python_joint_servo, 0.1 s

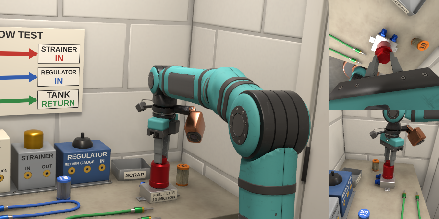R joints 11 3 94 0 83 133, 678 -126 126, 0 0 -100, 58 -82 0, 32. Camera -510 595 580, 83 -51 -22, -51 -86 7
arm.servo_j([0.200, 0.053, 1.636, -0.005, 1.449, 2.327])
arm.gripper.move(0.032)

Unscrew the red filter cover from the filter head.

arm.servo_j([0.200, 0.052, 1.636, -0.004, 1.450, 2.155])
arm.gripper.move(0.012)
